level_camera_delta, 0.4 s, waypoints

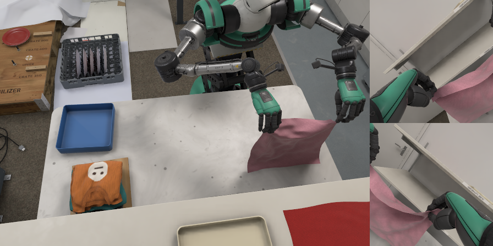R 308 819 500, 15 91 -40, 31 -42 -85, 0, tips 14 51 120, 25 54 125, 4 56 125, -12 51 122, -28 53 109. L 560 819 542, 3 91 -42, -4 42 91, 0, tips 15 -53 119, 23 -55 125, 4 -55 124, -12 -52 122, -28 -54 109. Base. Camera 1093, 1 85 53, 100 -2 0

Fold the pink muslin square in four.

R491469498497504499500t504518489i496485493m501493497r500500500l500500500 L498470500497498500500t503485491i497514494m501506498r500500500l500500500
